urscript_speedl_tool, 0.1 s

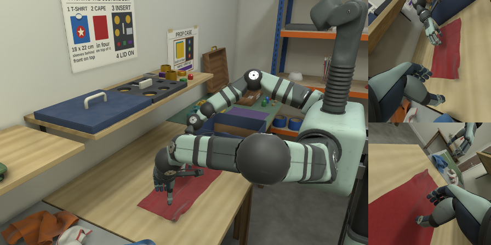R 6 624 981, 0 100 -1, -48 -1 -88, 50, tips 12 9 105, 18 71 106, 3 71 105, -11 71 102. L -55 543 720, 0 100 0, 28 0 -96, 55, tips 13 -5 105, 18 -73 105, 3 -73 105, -10 -73 102. Base. Camera 693, 0 39 92, 100 0 0

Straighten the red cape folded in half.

speedl(in_tool([-0.012, 0.002, 0.027, 0.00, 0.00, 0.00]), a=5) # right
rq_move(97) # right
set_thumb([0.000, 0.000, 0.000]) # right
set_index([0.000, 0.000, 0.000]) # right
set_middle([0.000, 0.000, 0.000]) # right
set_ring([0.000, 0.000, 0.000]) # right
speedl(in_tool([0.000, 0.000, 0.000, 0.00, 0.00, 0.00]), a=5) # left
rq_move(80) # left
set_thumb([0.000, 0.000, 0.000]) # left
set_index([0.000, 0.000, 0.000]) # left
set_middle([0.000, 0.000, 0.000]) # left
set_ring([0.000, 0.000, 0.000]) # left
set_base([0.000, 0.000, 0.00])
